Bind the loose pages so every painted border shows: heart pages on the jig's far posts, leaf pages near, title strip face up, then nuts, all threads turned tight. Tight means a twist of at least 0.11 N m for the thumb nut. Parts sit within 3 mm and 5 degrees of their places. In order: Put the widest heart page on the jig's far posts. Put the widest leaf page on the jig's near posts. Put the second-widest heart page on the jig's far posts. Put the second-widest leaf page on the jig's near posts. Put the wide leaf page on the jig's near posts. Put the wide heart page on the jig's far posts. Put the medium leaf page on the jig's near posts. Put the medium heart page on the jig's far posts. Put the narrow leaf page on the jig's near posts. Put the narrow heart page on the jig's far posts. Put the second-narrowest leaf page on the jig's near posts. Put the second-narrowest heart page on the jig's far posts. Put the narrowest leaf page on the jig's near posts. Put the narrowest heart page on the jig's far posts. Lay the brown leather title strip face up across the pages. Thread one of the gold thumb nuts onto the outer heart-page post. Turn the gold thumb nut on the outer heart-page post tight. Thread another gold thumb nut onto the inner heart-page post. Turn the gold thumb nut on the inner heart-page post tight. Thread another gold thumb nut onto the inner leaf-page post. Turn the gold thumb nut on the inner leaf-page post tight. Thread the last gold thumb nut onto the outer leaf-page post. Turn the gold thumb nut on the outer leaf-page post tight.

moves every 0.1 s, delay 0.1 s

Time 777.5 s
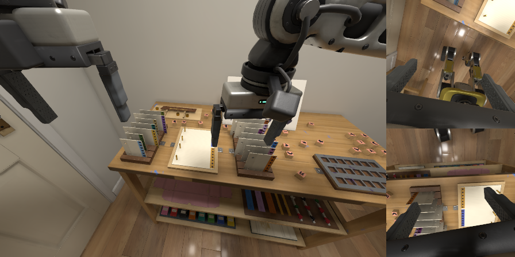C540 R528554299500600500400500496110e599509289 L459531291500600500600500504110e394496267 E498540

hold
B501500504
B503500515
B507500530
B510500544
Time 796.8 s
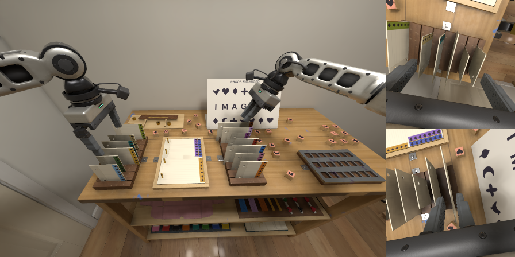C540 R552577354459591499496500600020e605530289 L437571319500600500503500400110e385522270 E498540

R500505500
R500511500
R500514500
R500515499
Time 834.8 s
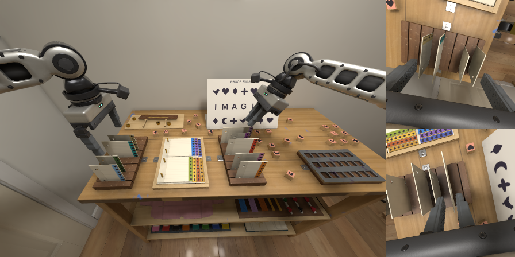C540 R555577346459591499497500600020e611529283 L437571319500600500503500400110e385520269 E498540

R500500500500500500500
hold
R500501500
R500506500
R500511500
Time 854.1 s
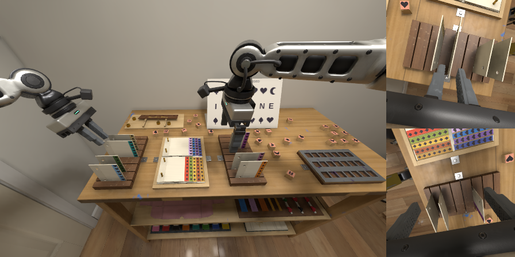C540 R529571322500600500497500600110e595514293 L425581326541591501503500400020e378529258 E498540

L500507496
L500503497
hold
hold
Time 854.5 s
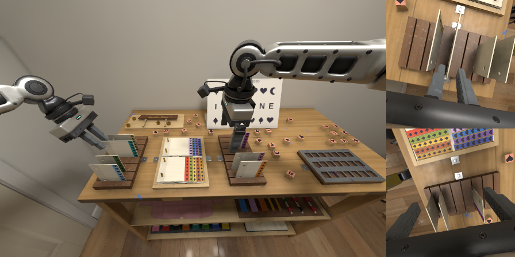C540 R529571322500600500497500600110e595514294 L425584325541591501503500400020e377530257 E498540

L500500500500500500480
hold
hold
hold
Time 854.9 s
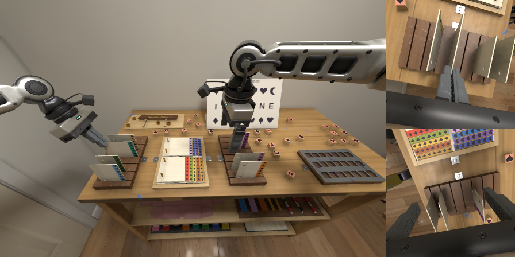C540 R529571322500600500497500600110e595514293 L425584325541591501503500400001e377530257 E498540

L500494500
L501482500
R497501499503500500500 L504469500
R490501497507500500500 L510457501
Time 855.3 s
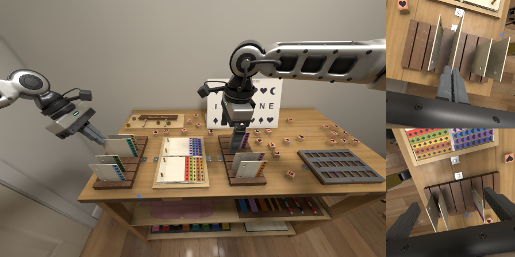C540 R528571322500600501497499600110e595514293 L425579325541591501503500400001e377529257 E498540

R483500497511500500500 L515451501
R478500496515500500500e488489504 L517450500
R475500495517500500500e485488505 L523461501495500500500
R474500494518500501500e480489506 L533481502488500499500
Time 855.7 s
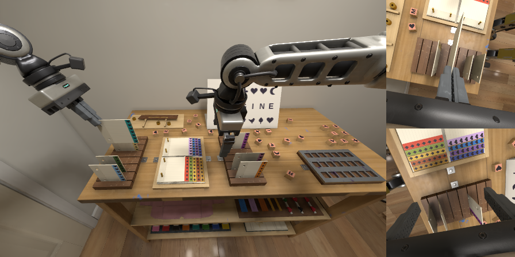C540 R520571320500598519497481598110e592511295 L432558325541591501503499400001e379524260 E498540

R475500495517500501500e478489506 L539497504483500499500
R475499495517500501500 L540504504482500499500
R475499494517500501500 L541507504482501499500e532497537
R475498494518500500500 L541510505481501500500e536498535
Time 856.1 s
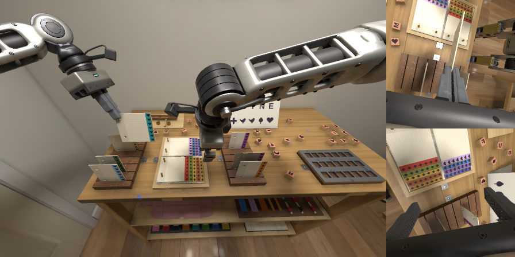C540 R509571317499589545498455589110e582506297 L448557327542588478503474403001e389520275 E498540

R475498495518500500500 L542513507482500500500
R475498494517500501500 L544517507482499499500
R477498494515500501500 L546518503482500499500
R483499496512500500500 L548518497483500499500
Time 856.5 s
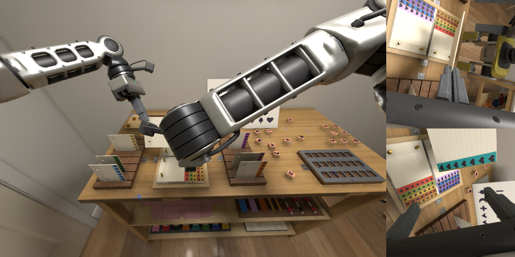C540 R498570315498575567498433575110e565503300 L467563330542578454502448415001e407522290 E498540

R490499498507500500500 L543515493486500500500e535513516
R495499499503499500500 L533510491490500500500
R499500499 L520506493494499500500
L508503497
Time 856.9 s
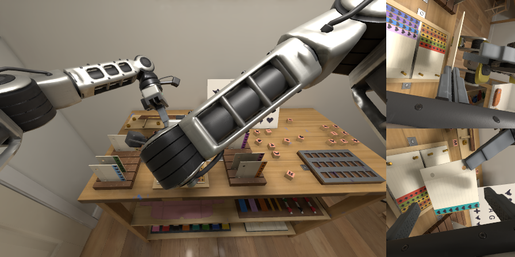C540 R494570314498568573498427568110e555503300 L484569327542567439502432426001e422528298 E498540

L502500500500500499500
hold
hold
R500504505 L499500500
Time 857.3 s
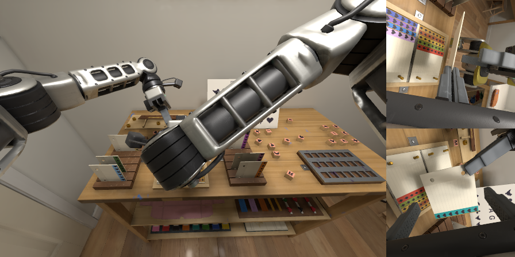C540 R494570314498568573498427568110e555503300 L485569326542567439502432427001e424530299 E498540

R500508509
R500511512499501501500
R500512514
R501511512
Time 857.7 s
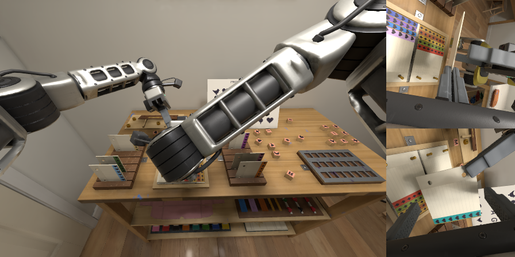C540 R494574318498569573499427569110e556505301 L485569326543567439502432427001e424530299 E498540

R500508508
R500504504
hold
R500500500
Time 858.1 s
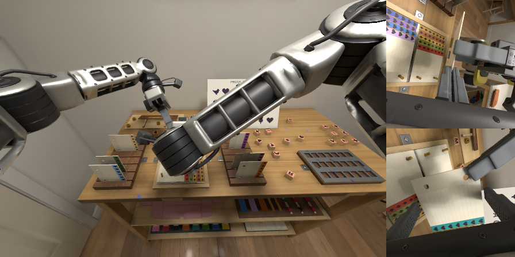C540 R494577321498569573499427569110e557507302 L485569326543567439502432427001e424530299 E498540

R500500500500500500484
hold
hold
hold
L500500500500500500519
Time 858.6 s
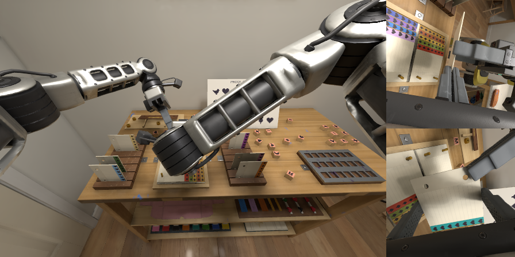C540 R494577321498569573499427569099e557507302 L485569326542567439502432427001e424530299 E498540

hold
hold
hold
L499499501
L490494506
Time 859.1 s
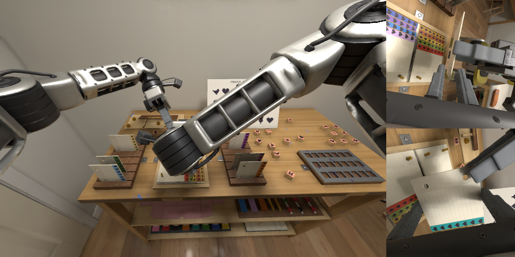C540 R494577321498569573499427569099e557507302 L485569326542567439502432427020e424530299 E498540

R499501501499500500500 L478488511501500500500
R497504504495500500500 L466487514504500500500
R494508509490500500500 L460489514507500500500e483488492
R492512513485500500500 L460497509512500501500
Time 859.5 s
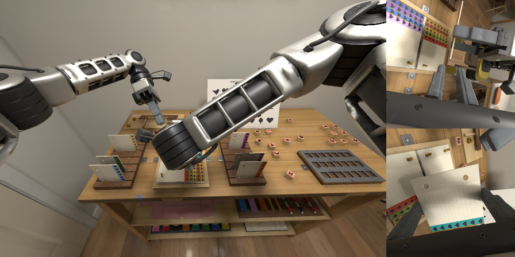C540 R494578322498572569499431572099e557508302 L474565331543569442502435424020e422528298 E498540

R491515515482500500500 L464506504516500501500
R490516515481500500500 L466510502518500501500
R490515515481499500500 L466510502518500500500
R491515515481499499500 L466510502518500500500
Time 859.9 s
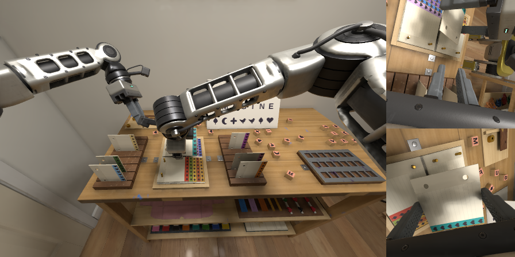C540 R490585329499589547499453588099e559513304 L458567333542582460503455411020e407524291 E498540

R491514515482500499500 L466510502518500501500e467498472
R490514515482500500500 L466509502517500501500
R490514515481499500500 L465509502517500501500
R491515515482499499500 L463510502517500501500
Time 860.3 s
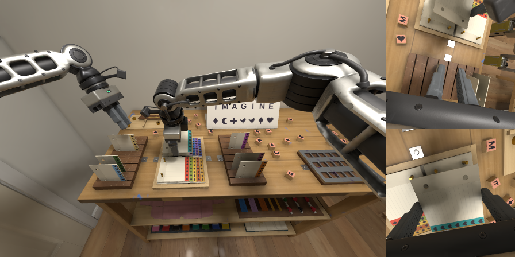C540 R485591336500598519498481598099e555521306 L443571334541590484503481402020e392524279 E498540

R492516513485500500500 L463511501516500500500
R495514508491500500500 L468512500510500500500
R499511503497500500500 L476511500
R501506501 L488507500
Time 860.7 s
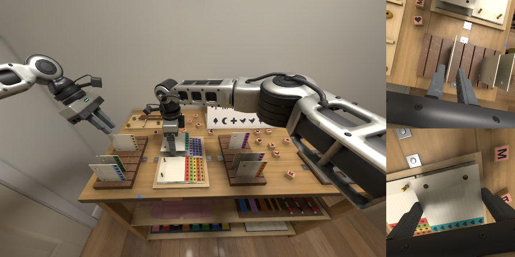C540 R482597340500600500497500600099e545531306 L428576334541591501503500400020e382528266 E498540

L496502500500500500500
hold
hold
R500501501 L501506500
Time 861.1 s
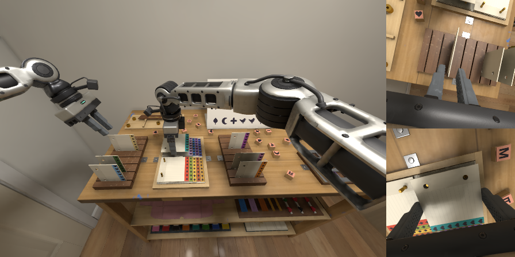C540 R483598340500600500497500600099e545531306 L426577334541591501503500400020e382529265 E498540

R500503501 L501511500e500501500
R499506500 L500514500
R499507500 L500514499
R500509500 L500512497
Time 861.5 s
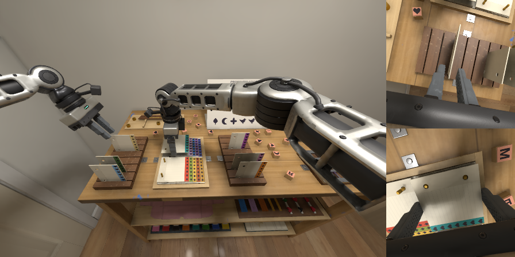C540 R482600340500600500497500600099e545532306 L426582334541591501503500400020e382530265 E498540

R500509500 L500507497
L499503498
R500501500
hold
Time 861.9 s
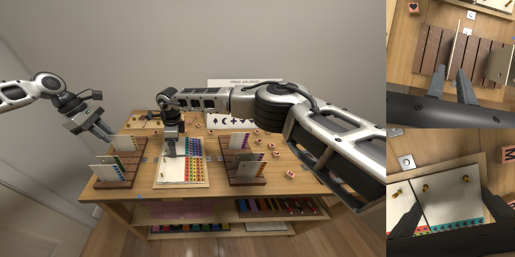C540 R482603340500600500497500600099e544534305 L426585333541591501503500400020e381531264 E498540

R501500500501500500511 L501500500500500500480
hold
R500501500500500500500 L500500500
hold
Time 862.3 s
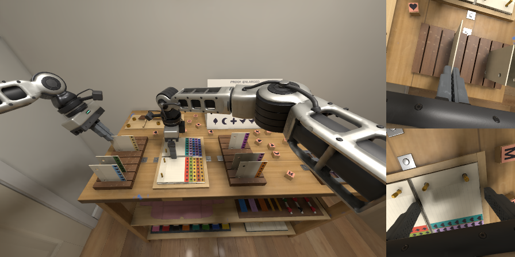C540 R483603340500600501497499600110e545534306 L426585333541591501503500400001e381531264 E498540

R500499500 L500498500
R500490500 L500488500
R500479498501500500500 L501476500
R504473487506500500500 L507463500e502487502
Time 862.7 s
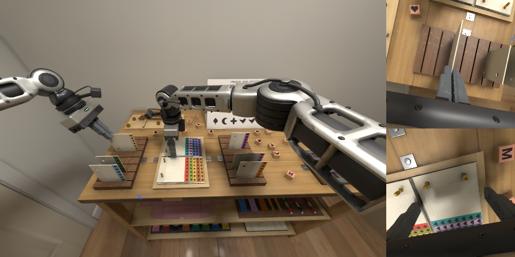C541 R483601340500600500497500600110e545533305 L426583333541591501503500400001e381530264 E498540

R509472476511500500500 L513454500e504482504
R513474468514500501500 L517450500e506481506
R514476464515500501500 L519453500498500500500
R514477462516500500500 L530470498492500500500
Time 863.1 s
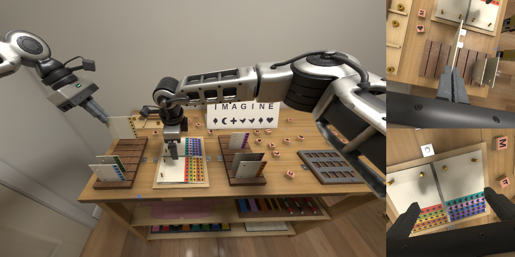C540 R487588329499598518497482598110e555522306 L432561333541591501503500400001e383523266 E498540

R514478463516501500500 L543489495486500500500
R512480470516501500500 L549500494483500499500
R510481479517500500500e498474491 L550505494482500499500e530496531
R506484488517500500500 L547508495482500499500
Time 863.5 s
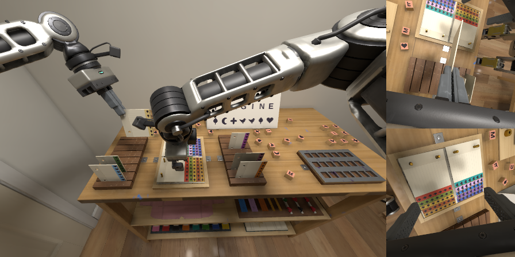C540 R492578314498590543498457590110e561509303 L450556331541589482503479402001e392519277 E498540

R504486495517500500500 L543510497482500499500
R503488501516500500500 L537514499482500499500
R502489504516500500500 L533517500482500500500
R501491504513500500500 L535519497482500500500
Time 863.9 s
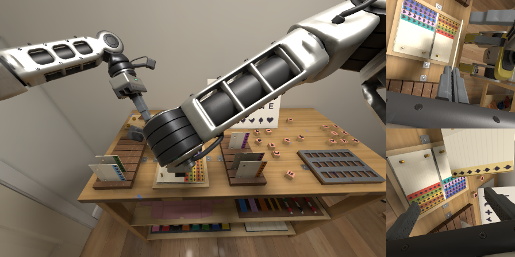C540 R494572313498576564498436576110e558501300 L468561330542580458503452412001e407521290 E498540

R500494503509500500500 L537519493483500499500e535515518
R500497501505500500500 L533514491487500499500
L524509491491500500500
L513505494
